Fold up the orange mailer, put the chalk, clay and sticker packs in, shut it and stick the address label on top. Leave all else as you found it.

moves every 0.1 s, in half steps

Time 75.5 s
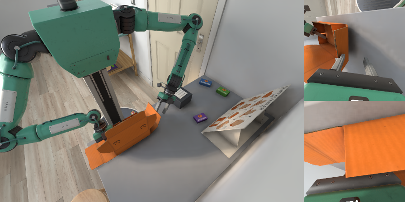C549 R434691329537576446582500557003e328636321 L501676379459577452574560532060e555585478

R502510500 L449478465496498480500
L451478467503494470500
L455478470508490463500
R500512498496500498500 L463482470506488462500
L466486473503488464500
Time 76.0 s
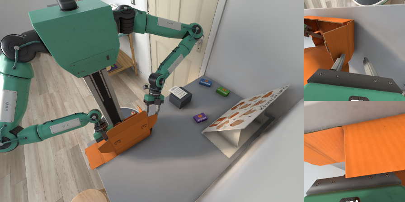C549 R434691329537575446582500557003e329637321 L489671370487586451585535539060e555593465

L468492475503488466500
L466498477503488468500
L468506477501488470500e474542409
L470514479499490472500e466544412
L472522479497490472500e463548422
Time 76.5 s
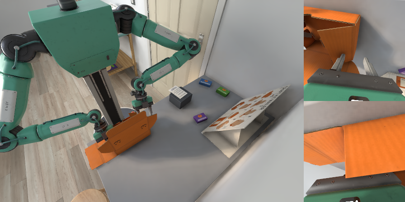C549 R434691329538575446582500557003e329636321 L481672364517586451586511549060e549605442

L475528484496490476500e460548434
L483536488498492482500e464542454
L491542493497494486500e470538473
L500546500499496490500e481528490
L506548505e490520501
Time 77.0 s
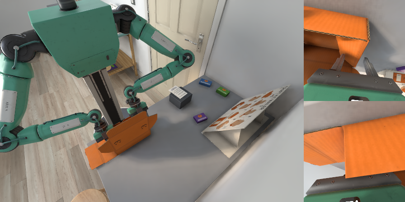C549 R434691329537575446582500557003e330637321 L478682361532581450584501555061e540616431

L507548507e495516510
L509540507e497512512
L507524507e499504506
hold
hold
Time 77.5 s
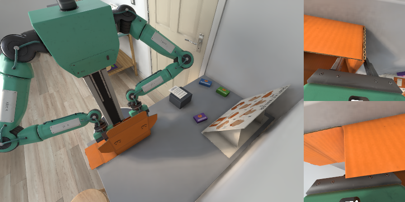C549 R434691329537575446582500557003e330637321 L480689362532581451584500555061e540618433

L500500500500500500460
L500500500500500500460
L502498500500500498460
L504498502500500498465
hold
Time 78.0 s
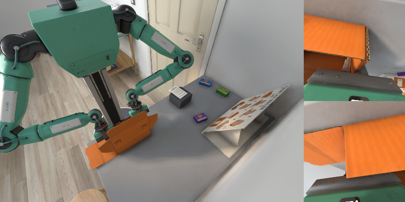C549 R434691329537575446582500557003e330637321 L480688362531581450584502555018e540618433

L504502502502500498500
hold
L498502500
hold
L500500500
L500500502
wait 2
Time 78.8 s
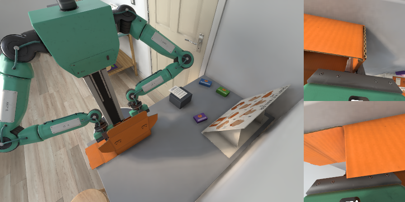C549 R434691329537575446582500557003e330637321 L480688363533581451583500556009e540618433

L500508500500502502505
L500514500
L500522500
L500528500500502500505
L500528500
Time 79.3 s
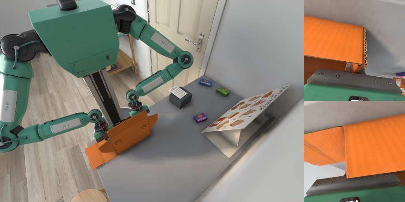C549 R434691329537575446582500557003e330637321 L480690362533581451583499556010e539619433

L500528502
L500532502
R498510498 L500536500
hold
L502532498494504497500
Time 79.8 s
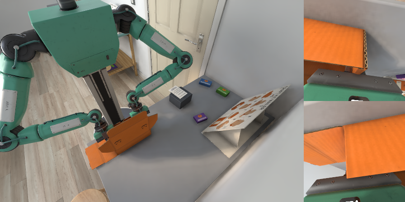C549 R434691329537575446582500557003e330637321 L480692363532583454583500556010e539620434

L502532498
hold
R498510498496500498540 L502530498492502495490
R498506500498500500540
R498496502500500500540
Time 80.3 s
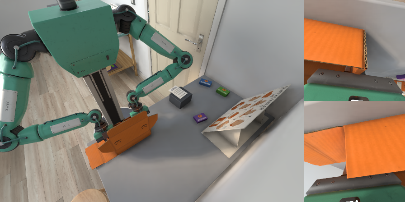C549 R434691329537576446582500557024e330637321 L480692363531583454583500556009e539620434

R493472513498500498536e497494494
R484442525498500498500e491488491 Le494510501
R471418527502498498500e477476488
R460412520511494495500e456458482
R445434487529488493500e405410469
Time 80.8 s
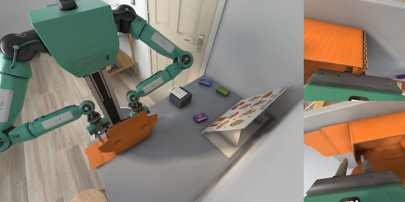C549 R428675334539577450581496558043e324631318 L480692363531583454583500556009e539619433

R432460455545480490500e364358469 L502528498
R431474441549478487500e361338483 L502516498494502499500
R435478442548480484500e383346501 L502502500493500505500
R445482449542484486500 L502498500493500507500
R454488459533488487500 L502496500493500509500
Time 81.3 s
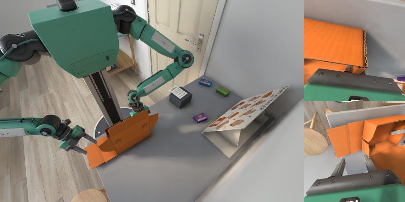C549 R411669321553584493568463563060e293594315 L480692363528583452583504556009e541618435

R457496466527490487500 L500498504491500509500
R457500468525492486500 L500498504491500511500
R457508470523492486500 L500500504493500511500
R458518472521492486500 L502500502493500511500
R456526474521494486500 L502498502491500513500
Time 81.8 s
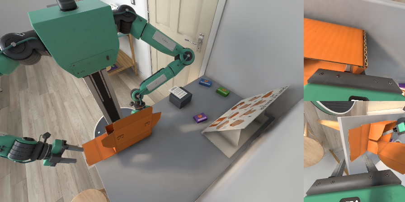C549 R399670312563576518556440556060e285582320 L481692363520582447582515555009e543618442

R462528478519494486500e493516511 L502498504491500513500
R475538486513496491500e499532508 L502500504491500513500
R492542499507498495500 L502500504491500511500
R517526514 L502500502495500508500
R534508523 L502500502498500504500
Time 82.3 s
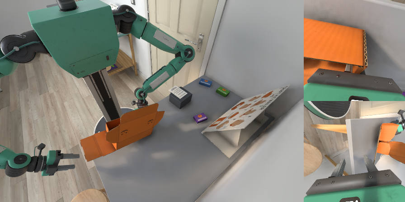C549 R394679310568568528549429551060e285588321 L481692363512580441580528554009e544617449

R540498528
R534494525 L500498502500500498500
R520492518 L498498500505500490500e496498474
R513492511 L498500500509500485500
R517494514 L498500500512500481500
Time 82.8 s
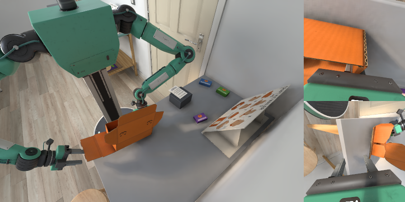C549 R402678315568568527550430551059e288591319 L481691363516581444581521555009e544617445

R526496521 L496500502514500479500
R538496528 L496500500514500477500
R543496530498500502500 L498500500512500479500e484506452
R538490526489502509500 L498504500505500488500
R532482523481504514500 L500508500501500494500
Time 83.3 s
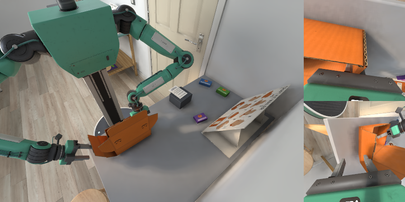C549 R411677320566571525552433553059e293595316 L480692363530584454583501556009e540618434

R532476523474506518500 L500508502498500498500
R536476525472508521500 L502508502
R540478526470512523500 L502508502
R540480524468514521500
R540484524468512519500
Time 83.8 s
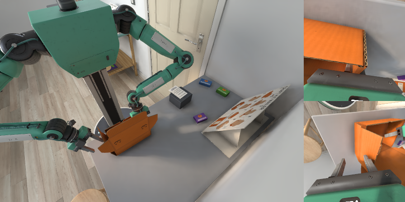C549 R420671326552585498568460562059e302604312 L480692363530584455583500555009e540618433

R538490522470512517500e580564483
R536496522472512515500
R534506521473512513500
R534514521473512511500
R530522519473512509500
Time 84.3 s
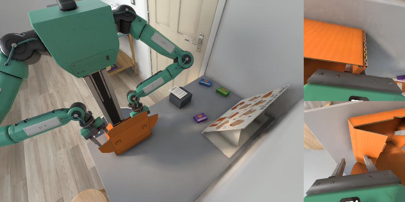C549 R430671331539587469578487561059e324621311 L480692363530584455583500556009e540618433

R526530519475510508500
R519538514479508506500
R509544509486506503500e531532517
R500550502492504503500e513520513
R494550497496502502500e499512512
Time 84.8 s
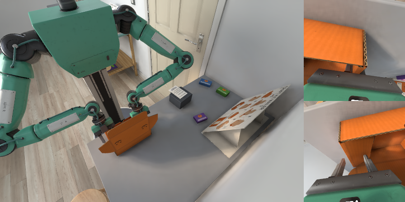C549 R434680333533581452583499556060e335633315 L480692363530584455583500556009e540619433

R490548497
R488542497500500502500
R492524497
hold
hold
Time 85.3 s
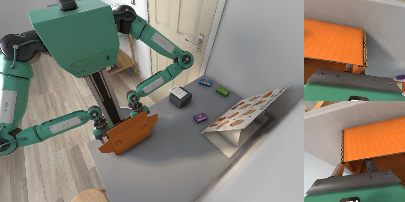C549 R433688332533581451583500555060e333634317 L480692363530584455583500556009e540619433

R498500500500500502460
R498500500500500500460
R498500500500500500460
R498500500500500502469
R496502498
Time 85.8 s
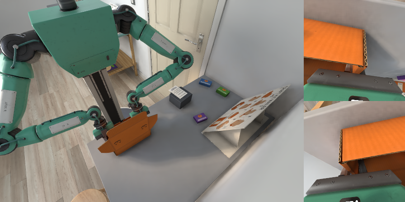C549 R433688333534581452583499556021e333634317 L480692362530584455583500556009e539619433

hold
hold
R498502500
hold
R500502502500500500500
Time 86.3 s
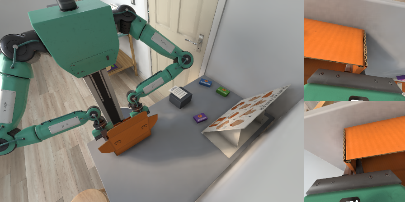C549 R432688332532581451583500555009e332633317 L480692363530584455583500556009e540619433

hold
hold
R500508502500500500505 L502510500496500498505
R500516502 L502514500494502497500
R500522502 L502516500494502495500
R500528502500500500505 L502518500492502495500
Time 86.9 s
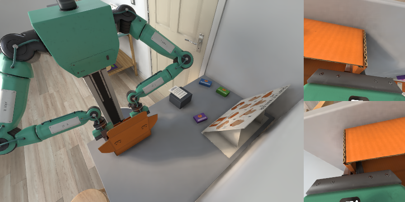C549 R432689332533581451583500555009e332634317 L480692363530584455583500556009e539619433

R500530502 L502522500
R500528500 L502524500492502495500
R500532500 L502528500490502495500
R500534498e500506504 L502530500
R500534498
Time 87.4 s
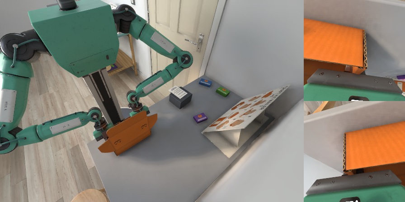C549 R432692332531582453583501555010e333634317 L480692362531583454583500556009e539619433

hold
hold
R500516498496500498540 L502516500496502498540
R498500502498500500540 L500498502498500500540e502498500
R493480509496500496540 L495478512494502497540e504494502
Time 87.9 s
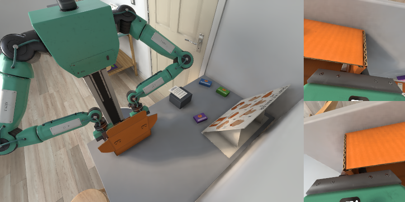C549 R431692333529584454583501555031e333634317 L480692363530585456583500556035e540619433

R488454521493500493529 L488454523490502495540e505492509
R478418536496500496500 L478418536494500497540e511482507
R472398540506504499500 L484398545500496502540e517470508
R474418518526516496500 L527422557507480511500e534460545
R479452492545528492500 L574458565512464521500e546450591
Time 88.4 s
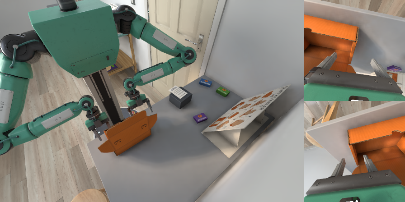C549 R426673339530586459586494551060e330630315 L479673373530585457580502560110e545612438

R482472480555534489500 L600482572514456525500e547444621
R482480476557536489500 L605492574514454525500e538440630
R484484476557536489500 L606494572514454525500e526436629
R484484476557534487500 L604494570514454525500e515434622
R484482474557534487500 L604496570514454525500e505434615
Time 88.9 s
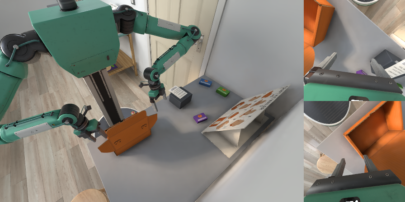C549 R421667333532595498595469509060e313619314 L508670392522596480546508588110e554596472

R487480473557536487500 L604496570514454525500e496438604
R489478473557536487500 L602494570514454523500e489446591
R486478475557534487500 L602494570512454521500e484452583
R487478473555534487500 L599498574508454519500e481452575
R489476471555534489500 L597500576507454515500e479458568
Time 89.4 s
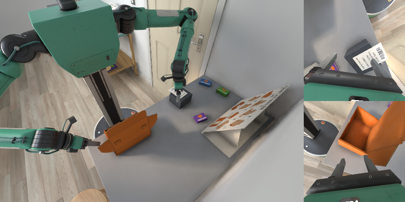C549 R418661325547581534585467460060e300608317 L536669412505600497502503600110e550580498

R489474471557534489500 L599504578503452510500
R489476471557534487500 L597506580501454506500
R489476467557536487500 L595508583502454502500
R494476459555534489500 L595508583502452500500
R520480436543526490500 L593510583500454500500
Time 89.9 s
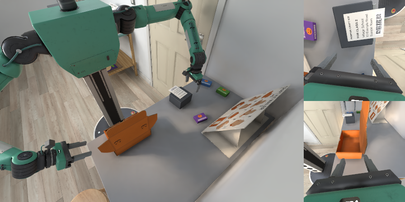C549 R416655315569552551563492423060e293607321 L563671434499600500458500591110e543572513

R550486416529518493500 L595510583500454498500
R577492427515508495500 L597512583500454498500
R591496454504502498500 L597510581500454500500
R583498496 L593512583500454500500
R562498526 L587518579500456498500
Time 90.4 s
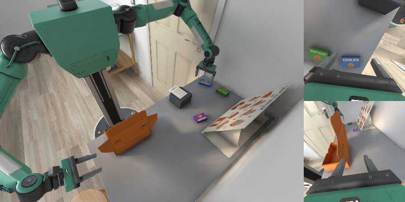C549 R436653300575542552556502417060e312620315 L590674456499600500423500564110e541569518

R532498525 L557534554500470498500
L526546527502486498500
L507532507
R496500500
L496498502500500500500
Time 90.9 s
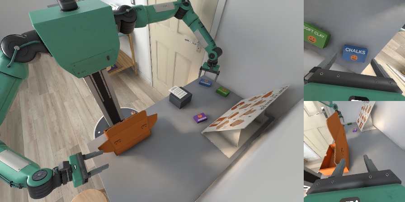C549 R440653303575543551556501417060e315621315 L598682464500600500415500552110e543572515

hold
L498498502
hold
hold
L496496498
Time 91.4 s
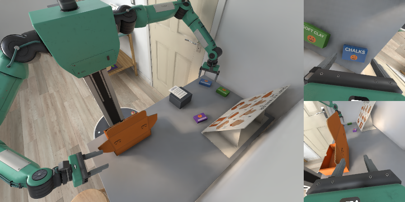C549 R440653304575543551556501417060e315621315 L598682464499600500415499552110e543572515

R496498500
L496498498
hold
L498498500
hold
